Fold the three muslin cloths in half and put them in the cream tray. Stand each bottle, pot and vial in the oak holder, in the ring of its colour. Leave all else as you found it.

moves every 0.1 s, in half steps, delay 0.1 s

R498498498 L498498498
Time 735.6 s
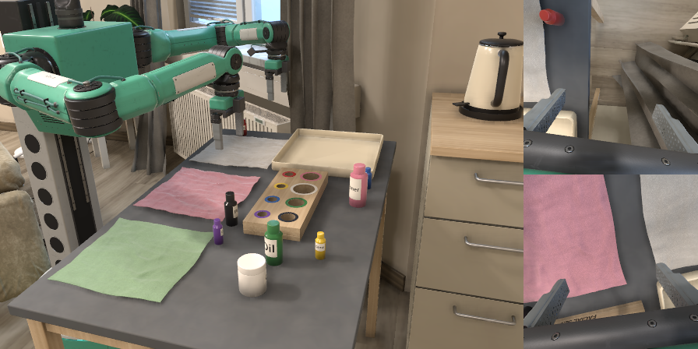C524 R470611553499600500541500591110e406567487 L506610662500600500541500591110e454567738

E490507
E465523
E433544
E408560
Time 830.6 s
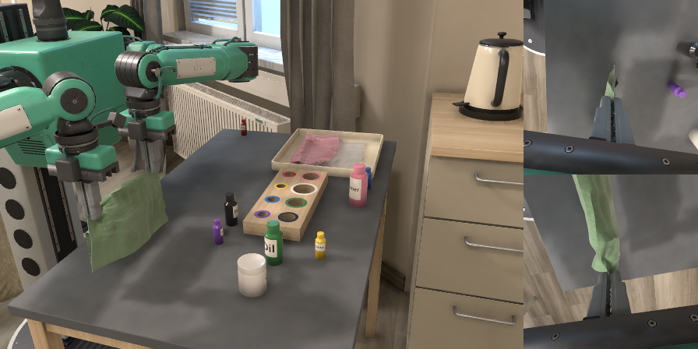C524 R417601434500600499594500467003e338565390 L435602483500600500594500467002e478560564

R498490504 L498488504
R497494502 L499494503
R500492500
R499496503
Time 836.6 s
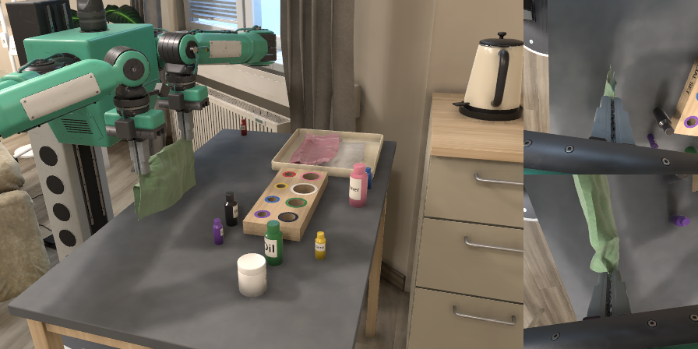C524 R431598475500600499594500467003e353564430 L448599524500600500594500467002e491558605

R511496529499500498500 L510496527
R513494532 L513494532499500498500
R514494536 L514494536
R516494540 L516494540
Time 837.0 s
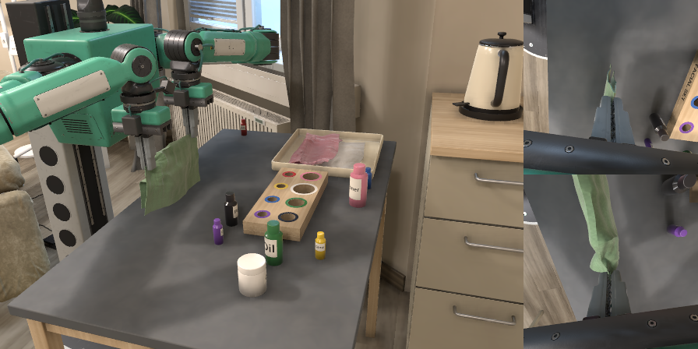C524 R433598480501600499594499467003e359564429 L450598529501600500594499467002e494558610

R518494543501500497500 L518494543
R520494546 L521494548501500497500
R522494553 L522494553
R524492556 L524494556e515490557
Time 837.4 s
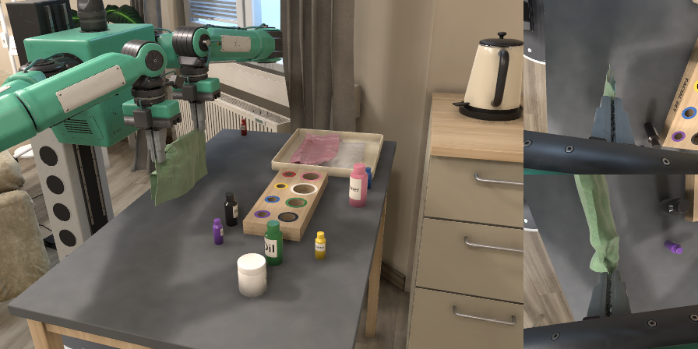C524 R437597488502600499594498467003e369564429 L455598538501600500594498467002e497559618

R526492559499500498500 L526494559e513468570
R528494563e578490514 L528492563499500498500e511466573
R529494564501500497500 L529490564e511482576
R532492565501500497500 L530492566499500498500e507498571
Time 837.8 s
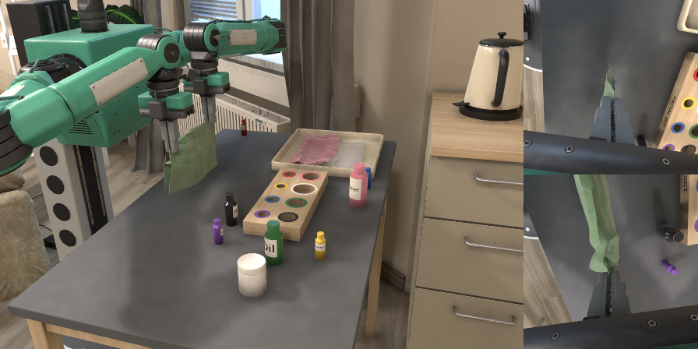C524 R443596500502600498594497467003e385563431 L460596550503600499594497467002e500554633

R530494566 L530494566501500497500
R532494565499498498500 L532494565501500497500
R531494563 L531494563
R530494562501500497500 L531494563499500498500
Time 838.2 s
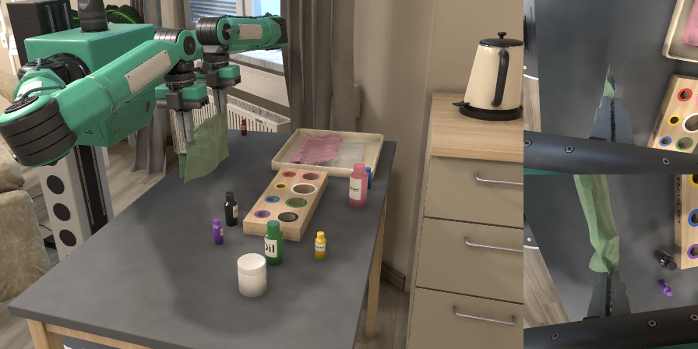C524 R450595514504600498594496467003e403561437 L467595563504600499594496467002e501554648

R530494562500500496500 L530494562
R530494562 L530494562501500497500
R531496561e564490540 L530496562501500497500
R532496558501500497500e558488543 L530496559498498497500
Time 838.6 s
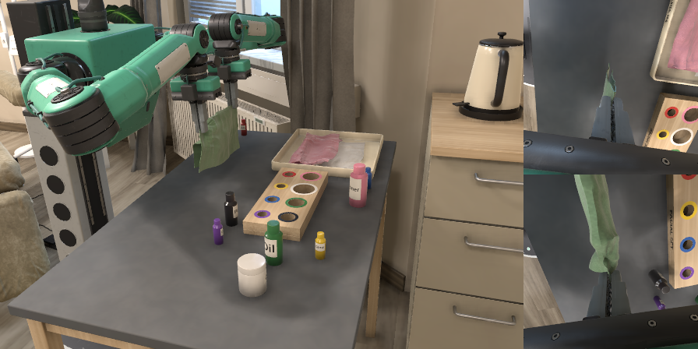C524 R457594527506600498594494468003e418560445 L474594576505600498594495467002e500555664

R533496560500500496500e558490546 L533496560498498497500
R535496558500500496500 L535496558500500496500
R539496558498500494500 L539496558498500494500
R544496555498500494500 L545496556498500494500
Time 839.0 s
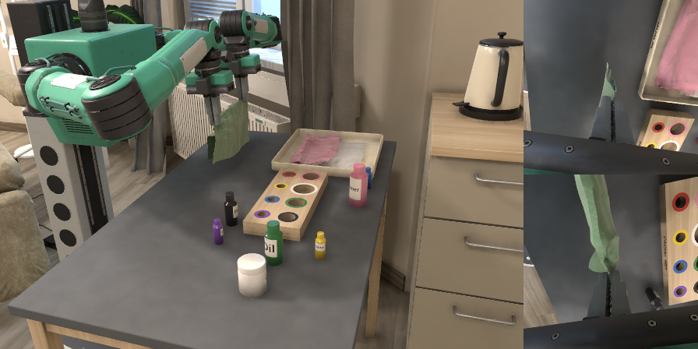C524 R464594539507600497594492467003e431557455 L481594589507600497594492468002e497557679

R550496553497500492500 L553496557498500494500e472504568
R555496553497498492500 L558496553499500491500
R560498550497498492500 L560496550499498491500
R562498546498500494500 L561496547498498494500
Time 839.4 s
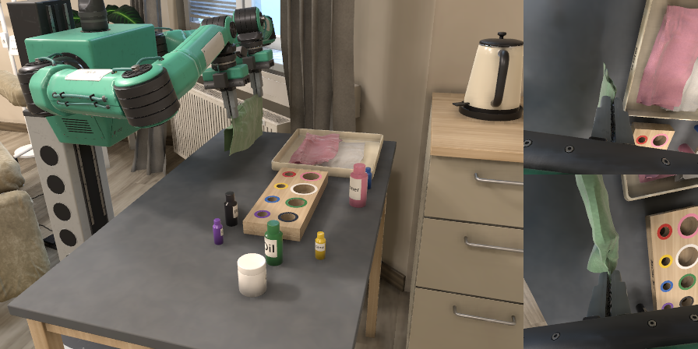C524 R475593551512599495594487468003e441556466 L492593601512599496594487468002e491558694

R562496541498500494500 L562496541497500492500
R563496536499500491500 L562496538497500492500
R563498531499500491500 L561496532497500492500
R561498525497500492500 L562496527498500494500
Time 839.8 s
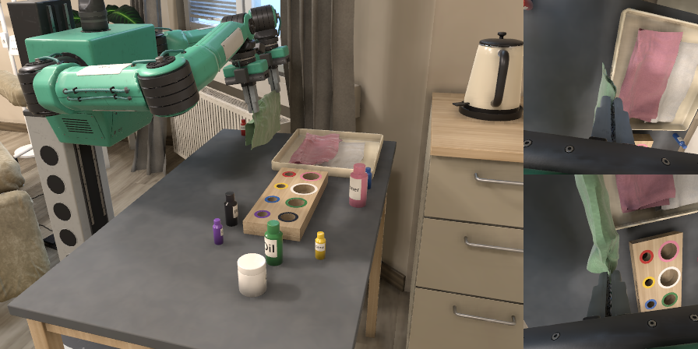C524 R489593560516598494593483468003e449554477 L506593610517598494593482469002e485560703

R558496517497498492500 L560496519500500493500
R557496511497498492500 L556498514499498491500
R555498505499500491500 L553498509497498492500e498500504
R554498503499500491500 L555498505497500492500e502498496
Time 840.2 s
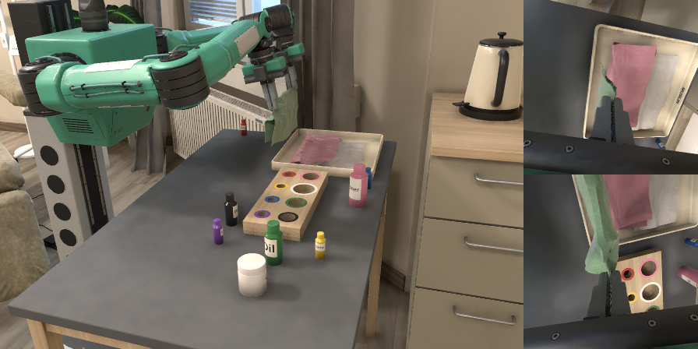C524 R503593565521597492593478469003e453553485 L519593615521598493593478469002e484561706

R558500501497500492500 L558498501497500492500
R559500500498500494500 L559500500497500492500
R562502496498498494500 L561502499497500492500
R563502495497498492500 L563502498497498492500
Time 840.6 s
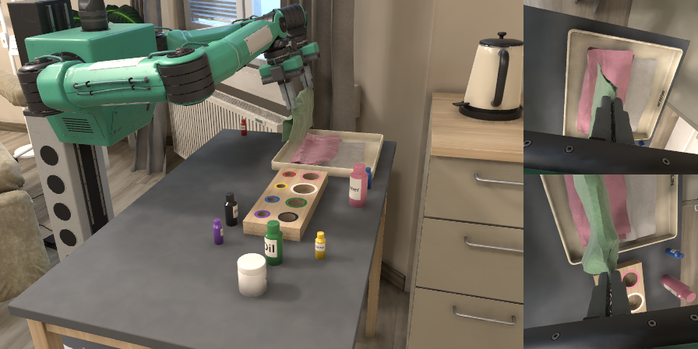C524 R515593566525596491591473470003e456553490 L532593616526596491591473470002e484561705

R566502491497500492500 L565502494499498491500
R566502491497500492500 L566500491499500491500
R566502489497500492500 L565502490498500494500
R565504487497500492500 L566502489497500492500
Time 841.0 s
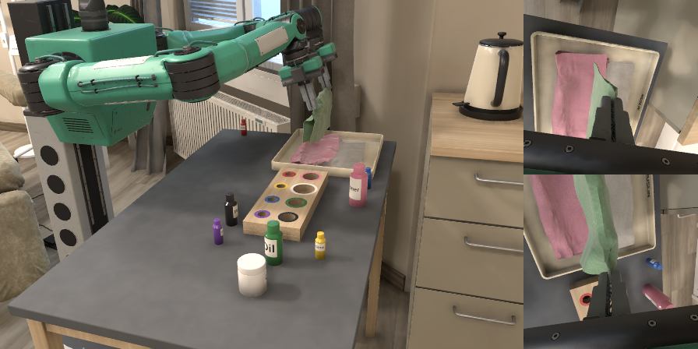C524 R530594565530595490590468471003e458553496 L546594615531595490590468471002e487563701

R563504484499500491500 L564504488497498492500
R559504481497498492500 L559504484498498494500
R555502482498498494500 L554502485498500494500
R550502482498500494500 L550502485498500494500
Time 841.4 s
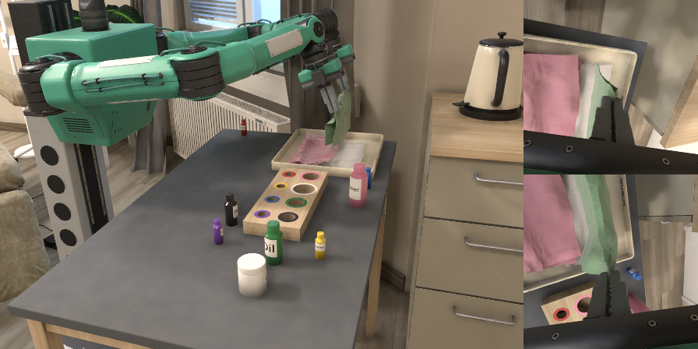C524 R544595562535593489589464471003e460554502 L561595613534593489589464472002e491564694

R546502483 L545502485498500494500
R541502483500500496500 L542500485
R537502484498500494500 L538500485500500496500
R533502484 L532500487500500496500
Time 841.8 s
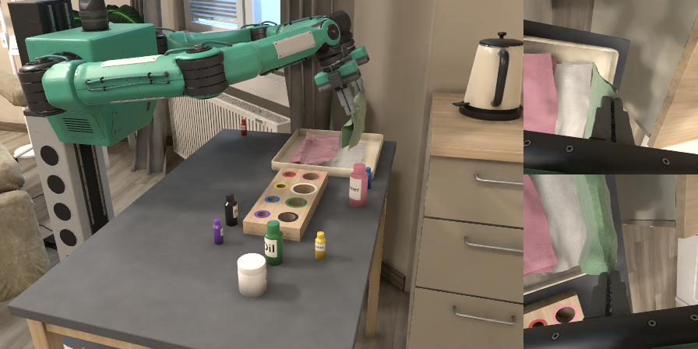C524 R555596559537592488588461472003e461555507 L571596610537592488588461472002e494565688

R526502486498500497500 L526500488500500496500
R523500488 L522500490500498496500
R517500489 L518500491
R512500490499500498500 L513498491
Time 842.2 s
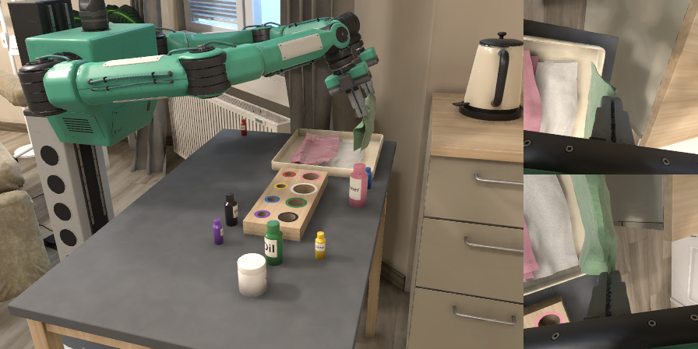C524 R562597556539591487587459472003e462555512 L578597607539591487587459472002e496565683

R507500493 L507498493
R502498496 L504498495
hold
L497496499499500498500
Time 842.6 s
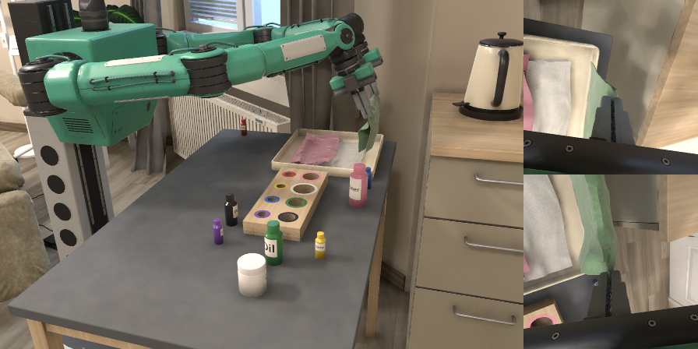C524 R564597555540591487587458473003e462556514 L580597606540591487587458473002e496565681

L497496499
hold
L497498499
hold
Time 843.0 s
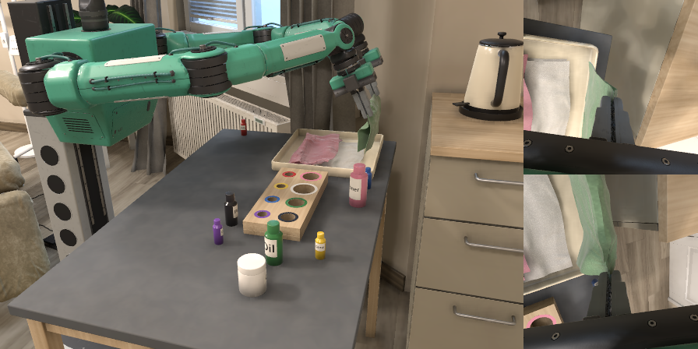C524 R564597555540591487587458473003e462556514 L581597606540591487586458473002e496565681

R497498495
R496498493 L496496498
R494498494
hold
